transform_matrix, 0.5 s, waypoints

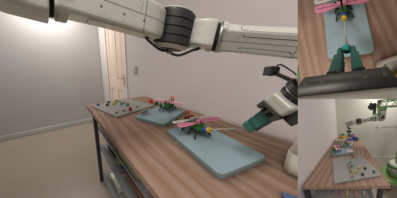R 908 15 154, -6 60 -80, 99 11 0, 20. Base. Camera 518 -255 325, 26 94 -23, 96 -27 -1
matrix: -0.085 0.994 -0.064 0.908 0.792 0.106 0.601 0.015 0.604 0.001 -0.797 0.154; gripper: 0.020
base: 0.000 0.000 0.000

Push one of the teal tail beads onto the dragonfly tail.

matrix: -0.084 0.994 -0.066 0.907 0.798 0.107 0.593 0.017 0.597 -0.002 -0.802 0.143; gripper: 0.013
base: 0.000 0.000 -0.001
